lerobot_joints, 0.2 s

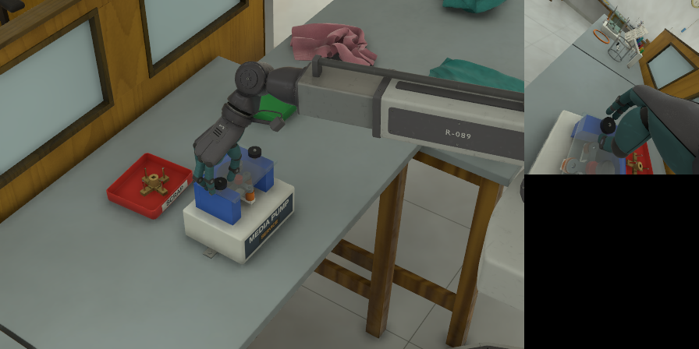R joints -11 86 133 34 -70 -69, 672 221 177, 1 -1 -100, 30 95 -1, 37, tips 15 22 122, 24 74 123, 6 74 123, -9 32 78, -18 32 70. Torso joints 697. Base. Camera -128 1194 1337, 43 -60 -67, -82 -57 -2
{"j1.pos": -10.5, "j2.pos": 86.4, "j3.pos": 133.3, "j4.pos": 33.6, "j5.pos": -70.2, "j6.pos": -69.4, "grip.pos": 40, "thumb_x.pos": 15.4, "thumb_y.pos": 21.8, "thumb_z.pos": 122.1, "index_x.pos": 23.5, "index_y.pos": 73.7, "index_z.pos": 123.2, "middle_x.pos": 6.2, "middle_y.pos": 73.7, "middle_z.pos": 123.1, "ring_x.pos": -8.6, "ring_y.pos": 31.5, "ring_z.pos": 78.0, "little_x.pos": -18.4, "little_y.pos": 32.5, "little_z.pos": 70.1, "t1.pos": 696.7, "forward.pos": 0.0, "left.pos": 0.0, "turn_left.pos": 0.0}

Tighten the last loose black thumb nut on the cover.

{"j1.pos": -9.9, "j2.pos": 86.6, "j3.pos": 190.3, "j4.pos": 37.0, "j5.pos": -88.1, "j6.pos": -93.6, "grip.pos": 40, "thumb_x.pos": 15.3, "thumb_y.pos": 21.9, "thumb_z.pos": 122.1, "index_x.pos": 23.5, "index_y.pos": 74.4, "index_z.pos": 123.1, "middle_x.pos": 6.2, "middle_y.pos": 73.7, "middle_z.pos": 123.0, "ring_x.pos": -8.6, "ring_y.pos": 31.4, "ring_z.pos": 77.6, "little_x.pos": -18.2, "little_y.pos": 32.7, "little_z.pos": 70.7, "t1.pos": 696.7, "forward.pos": 0.0, "left.pos": 0.0, "turn_left.pos": 0.0}
